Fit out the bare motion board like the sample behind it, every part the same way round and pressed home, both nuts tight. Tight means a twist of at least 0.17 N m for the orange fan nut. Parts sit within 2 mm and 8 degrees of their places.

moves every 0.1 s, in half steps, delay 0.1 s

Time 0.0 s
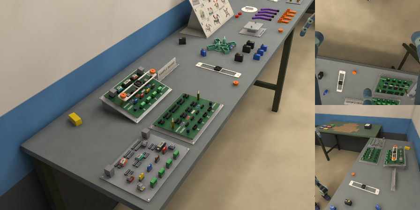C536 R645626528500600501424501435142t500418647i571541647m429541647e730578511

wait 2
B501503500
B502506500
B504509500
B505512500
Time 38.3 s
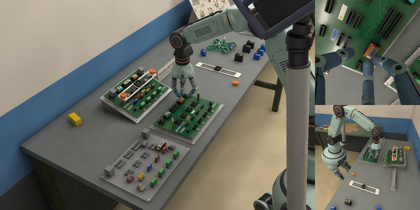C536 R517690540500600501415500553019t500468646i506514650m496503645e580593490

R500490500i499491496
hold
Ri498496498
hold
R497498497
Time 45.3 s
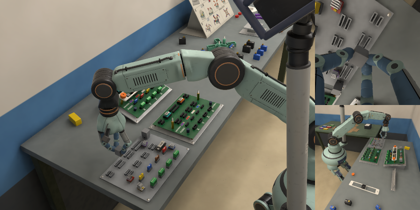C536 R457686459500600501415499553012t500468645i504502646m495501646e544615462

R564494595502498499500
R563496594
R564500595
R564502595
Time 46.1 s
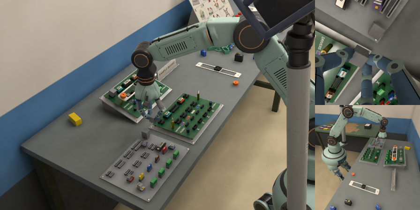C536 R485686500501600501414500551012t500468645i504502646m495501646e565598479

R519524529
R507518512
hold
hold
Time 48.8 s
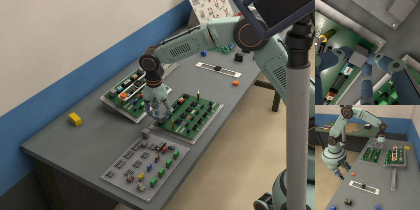C536 R490694507502600502413500550020t500460645i507503647m494502646e566598482

Rt500504501m501500499
Rt500508502
hold
hold
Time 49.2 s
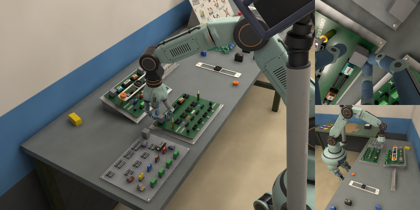C536 R490694507502600502413500550024t500456646i507504646m493504646e566598482

hold
hold
R497480500
R493462498
R477464475498502501500
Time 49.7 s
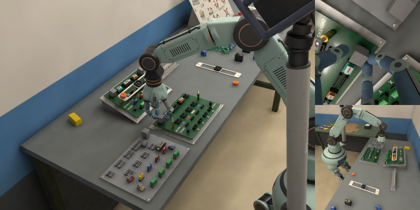C536 R490692507502600502413501550022t500458647i507504646m493503646e566598481

R460478450
R448492434498504501500
R446502433497504503500
R459512448
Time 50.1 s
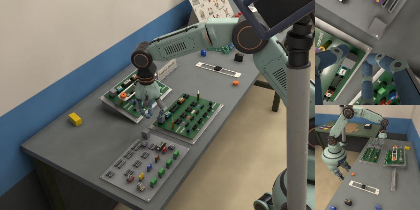C536 R482687498501600502414500552022t500459647i507503646m493503646e563599478

R475516467498502501500
R487512485498502501500
R496504495
hold
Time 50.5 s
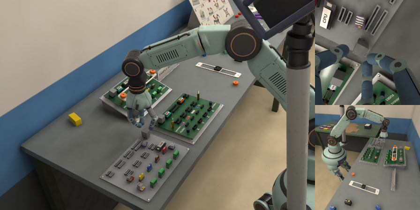C536 R476689490500600500415500553022t500459647i507503646m493503646e558603476

hold
R502516499498498501500
R502532499500498503500
R501532502
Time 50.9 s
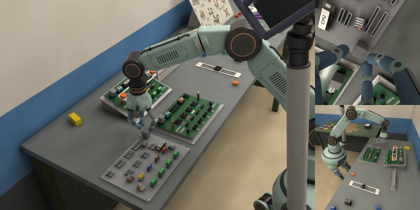C536 R476691489500600500415500552022t500459647i507503646m493503646e558603476

R501524502
R500512500
hold
hold
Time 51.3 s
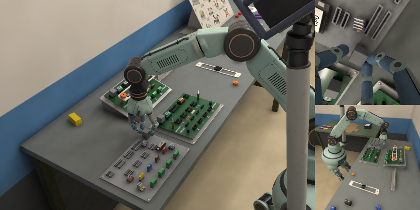C536 R476696490499600500415499552022t500459647i507503646m493503646e557603476

Rt500505500i496499500m503499501
hold
Rt500505500
Rt500505500
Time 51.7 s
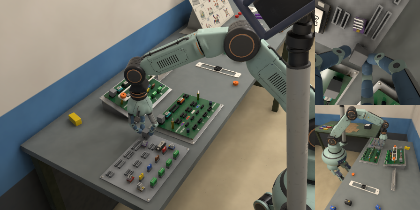C536 R476696490499600500415499552019t500462647i507503647m493503647e558603476

Rt500505500
Rt500505500
Rt500512496i483491488m518491488
Rt500524490i470483474m531483473
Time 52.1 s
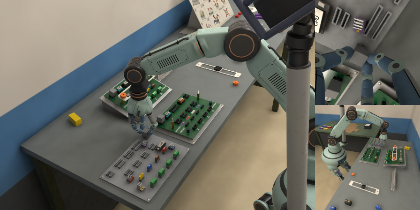C536 R476696490499600500415499552016t500466647i507504648m494503648e558603476

R500496500t500533483i461478459m539478458
R500490500i462479460
R500482500t500532484i462479460
R502480499
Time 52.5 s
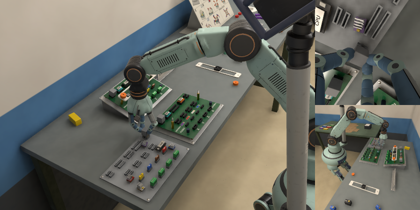C536 R476694490499600500415499552012t500469645i505502646m495502647e558603476

R502486499
R500494500
hold
hold
R505482509
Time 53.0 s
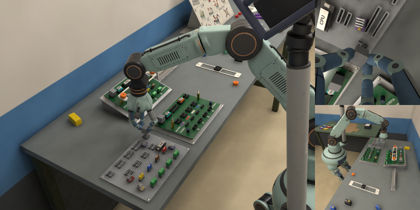C536 R476692489499600500415499552012t500469645i505502646m495502647e559602476

R514464523
R530460542
R543464563
R555472582500500497500
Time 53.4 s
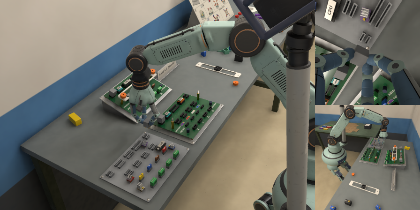C536 R479686494499600500415499552012t500469645i505502646m495502647e562599477

R563478591
R564484595
R565492597
R565498597
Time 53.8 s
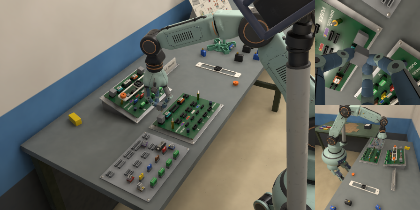C536 R490681511500600500415500552012t500469645i505502646m495502647e571595483

R564502595500500497500
R564510595
R563516594503502497500
R557522583
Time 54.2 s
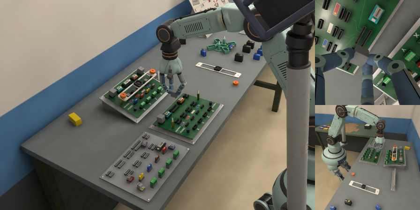C536 R507681535501600499415501552012t500469645i505502646m495502647e576594489

R548530570
R530536545
R514536523
R504524507
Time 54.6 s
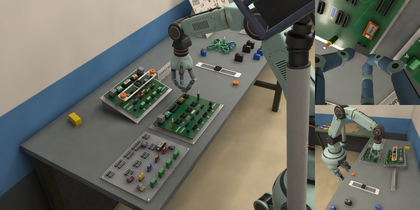C536 R516686549501600500415501553012t500469645i505502646m495502647e578596495

hold
hold
hold
hold
R501502502497500500500
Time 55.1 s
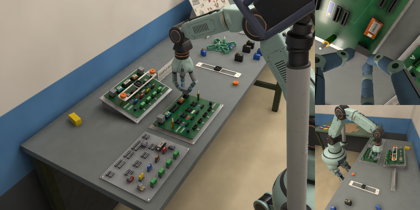C536 R518691550501600500415501553012t500469645i505502646m495502647e577597496

R501506502496500501500
R501508502496502501500
R501510502
R500518500m538478460
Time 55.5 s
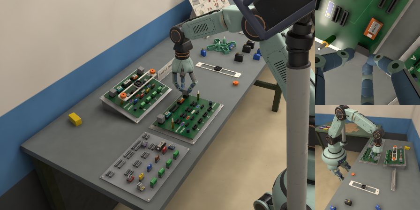C536 R518692551501600498416502554012t500469645i505503646m496502647e577598497

R500526500
R500534500
R500540500
R501534502
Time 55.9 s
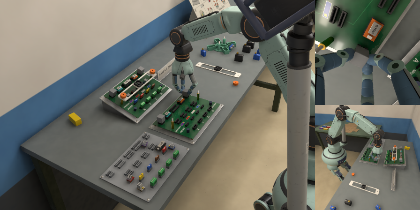C536 R518694551501600498416502554011t500469645i505502646m496502646e576599497

R501532502i462479461
R501522502
R500512500
R500504500
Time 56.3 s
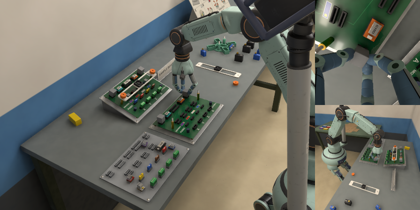C536 R518694551501600498416502554011t500469645i505502646m496502646e576599498

R501500502
R501500502
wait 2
Rt500492500i492496495m508495494
Rt500482499i500501499m499501499
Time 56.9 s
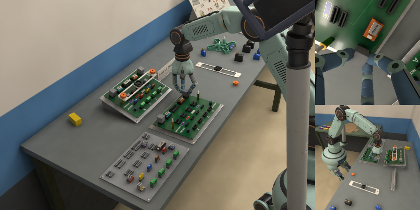C536 R518693551501600498416502554012t500469645i505502646m496502646e577598497

Rt500479499
hold
R502500499t500501501
Rt500508502
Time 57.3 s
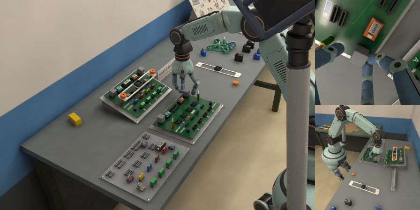C536 R518693551501600498416502554028t500449644i507504646m493504646e577598497

Rt500509502
Rt500505501
hold
Rt500501500
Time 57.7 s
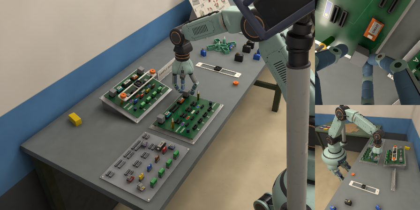C536 R518693551501600498416502554023t500457646i507504646m493504646e577598497

hold
hold
R498484501
R498468501
R508456494501498502500
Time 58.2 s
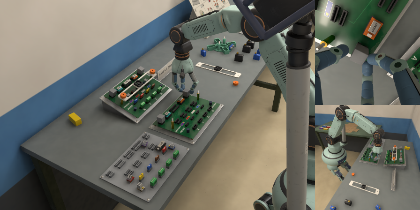C536 R517691551501600498416502554022t500458646i507504646m493504646e577598497

R514458488
R517478486503498500500
R514504488503500500500
R508508494
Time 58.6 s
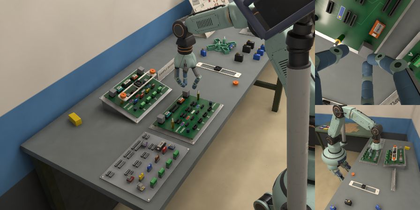C536 R520685549500600500415500553022t500458646i507504646m493504646e581594494

hold
hold
R500502500
Rt500509500
R500500500t500516503
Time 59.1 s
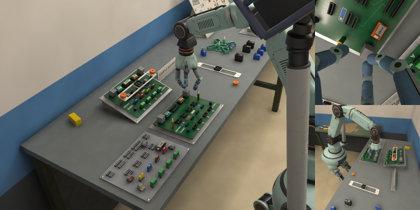C536 R521686548500600500415500553022t500458646i507504646m493504646e581593493

Rt500515504
Rt500517501
Rt500522497
hold
